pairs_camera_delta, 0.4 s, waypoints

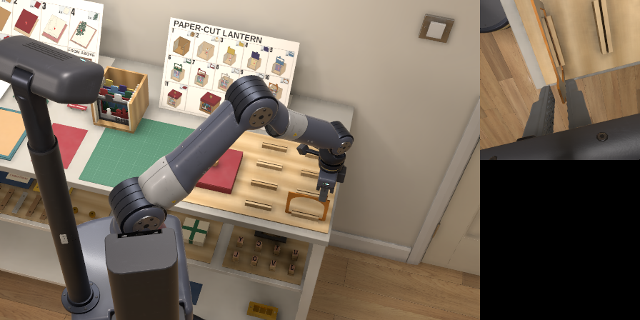R 234 96 1872, -6 68 73, 23 -70 67, 16. Base. Camera 1583, 5 -66 -75

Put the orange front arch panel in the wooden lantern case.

position x=+0 y=+3 z=+4 grip=-16 | base forward=+0 left=+0 turn_left=+0.0
